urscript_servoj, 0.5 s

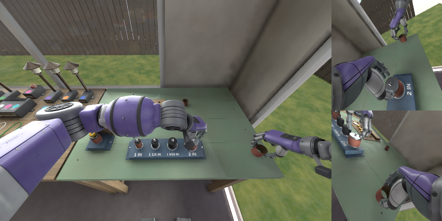R joints 75 103 -89 118 93 -19 -19, 339 -403 72, 0 0 -100, 91 42 0, 36, tips 15 22 124, 23 73 125, 7 73 125, -10 40 58. L joints 87 20 -87 114 45 -64 37, 380 -119 100, 0 -1 -100, -50 87 0, 44, tips 15 -16 124, 24 -75 125, 6 -75 125, -10 -40 63. Torso joints 463. Base. Head 0 48. Camera 151 0 528, 67 0 -74, 0 -100 0
servoj([1.3156, 1.8029, -1.5604, 2.0535, 1.6271, -0.3253, -0.3269]) # right
rq_move(159) # right
set_thumb([0.015, 0.022, 0.124]) # right
set_index([0.023, 0.073, 0.125]) # right
set_middle([0.007, 0.073, 0.125]) # right
set_ring([-0.010, 0.040, 0.058]) # right
servoj([1.5225, 0.3417, -1.5143, 1.9934, 0.7885, -1.1092, 0.6451]) # left
rq_move(139) # left
set_thumb([0.015, -0.016, 0.124]) # left
set_index([0.024, -0.075, 0.125]) # left
set_middle([0.006, -0.075, 0.125]) # left
set_ring([-0.010, -0.040, 0.063]) # left
set_torso([0.463])
set_base([0.000, 0.000, 0.0000])
set_head([-0.0009, 0.8371])

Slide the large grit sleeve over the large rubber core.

servoj([1.3578, 1.7049, -1.4378, 2.1651, 1.7197, -0.5454, -0.5506]) # right
rq_move(199) # right
set_thumb([0.016, 0.033, 0.121]) # right
set_index([0.023, 0.067, 0.124]) # right
set_middle([0.006, 0.067, 0.123]) # right
set_ring([-0.010, 0.041, 0.057]) # right
servoj([1.5503, 0.4620, -1.4582, 2.0428, 0.8527, -1.1189, 0.6253]) # left
rq_move(164) # left
set_thumb([0.015, -0.023, 0.124]) # left
set_index([0.024, -0.070, 0.125]) # left
set_middle([0.006, -0.071, 0.125]) # left
set_ring([-0.010, -0.040, 0.066]) # left
set_base([0.000, 0.000, -0.0001])
